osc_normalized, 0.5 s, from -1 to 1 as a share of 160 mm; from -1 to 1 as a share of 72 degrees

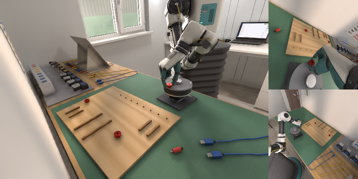R 438 -300 108, 0 0 -100, 27 -96 0, 10, tips 15 29 125, 15 64 125, 7 45 62, -10 43 56, -22 42 51. Base. Camera 975 -434 387, -88 -3 -48, 1 100 -9

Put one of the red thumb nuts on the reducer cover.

[0.000, -0.002, -0.001, 0.001, 0.002, 0.541, 0.62, -0.012, -0.087, 0.013, -0.009, 0.079, 0.014, 0.000, 0.000, 0.000, 0.000, 0.000, 0.000, 0.000, 0.000, 0.000, 0.000, 0.000, 0.000]
